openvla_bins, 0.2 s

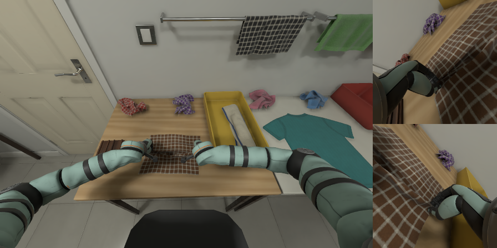R 52 143 674, 0 64 77, 0 -77 64, 0, tips 14 36 102, 18 48 105, 4 48 104. L -178 139 678, 0 64 77, -3 77 -64, 0, tips 13 -37 102, 15 -49 104, 4 -47 104. Base. Head 0 46. Camera 620, 0 -64 -77

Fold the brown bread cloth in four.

128 127 128 128 128 128 0 128 128 128 128 128 128 128 128 128 128 128 127 128 128 128 1 128 127 127 128 128 128 128 129 128 128 128 128 128 128
